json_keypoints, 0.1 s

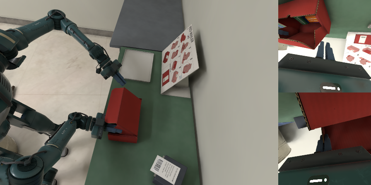R 590 13 113, 99 -3 -16, 3 100 1, 2. L 570 269 153, 72 -39 -57, 48 88 1, 7. Base. Camera 648 -332 867, 1 61 -79, 99 8 8
{"right": {"points": [471.5, 16.5, 131.5, 589.6, 2.4, 112.5, 590.3, 24.4, 112.8]}, "left": {"points": [483.3, 316.0, 221.4, 576.3, 280.9, 152.9, 563.4, 257.2, 152.8]}, "base": [0.0, 0.0, 0.000]}

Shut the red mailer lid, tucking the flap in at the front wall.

{"right": {"points": [471.4, 16.8, 131.1, 589.6, 3.3, 112.9, 590.3, 23.3, 113.2]}, "left": {"points": [491.3, 317.5, 225.7, 583.6, 281.9, 156.1, 568.5, 256.0, 155.8]}, "base": [0.2, 0.2, 0.000]}
